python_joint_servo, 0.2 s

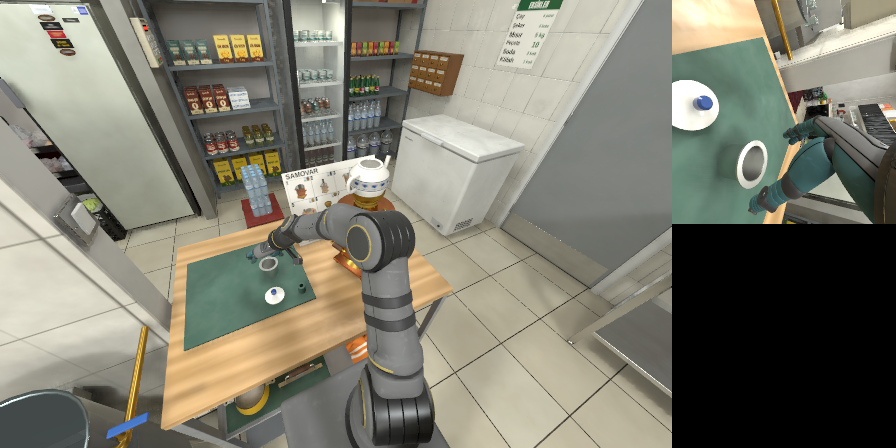R joints 22 33 33 100 39 24 -122, 571 125 970, 47 -7 -88, 16 99 0, 81, tips 13 -8 103, 18 87 105, 4 87 105. Torso joints 579. Base. Camera 17 124 1559, 68 -31 -66, -42 -91 0
arm.servo_j([0.386, 0.579, 0.570, 1.746, 0.688, 0.410, -2.134])
arm.gripper.move(0.081)
arm.move_thumb(0.013, -0.008, 0.103)
arm.move_index(0.018, 0.087, 0.105)
arm.move_middle(0.004, 0.087, 0.105)
torso.move(0.579)
base.move(0.000, 0.000, 0.000)

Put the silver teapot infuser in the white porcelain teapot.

arm.servo_j([0.386, 0.605, 0.577, 1.746, 0.689, 0.389, -2.151])
arm.move_thumb(0.013, -0.009, 0.103)
arm.move_index(0.018, 0.086, 0.105)
arm.move_middle(0.004, 0.086, 0.105)
